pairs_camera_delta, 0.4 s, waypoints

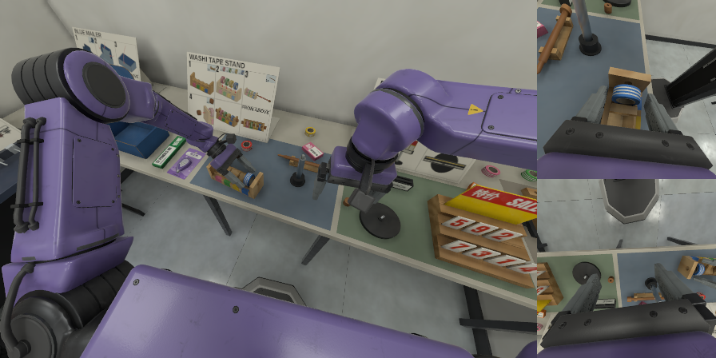R 156 38 398, 0 57 82, -98 -18 12, 94. L -80 -7 659, 68 66 32, -46 72 -51, 67. Base. Head 12 55. Camera 1402, 0 -57 -82

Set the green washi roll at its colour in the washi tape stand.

R: position x=+0 y=+0 z=+0 | L: position x=-2 y=-15 z=-26 grip=+5
